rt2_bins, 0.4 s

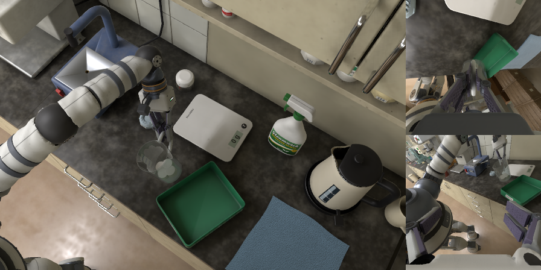R 292 -111 312, -8 86 -50, 96 -7 -29, 120. L 500 331 160, 5 -54 -84, 85 -42 32, 9. Camera 503 -109 1134, 9 40 -91, 98 -19 2

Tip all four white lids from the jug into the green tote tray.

0 128 128 128 128 128 128 0 186 82 133 117 59 117 255
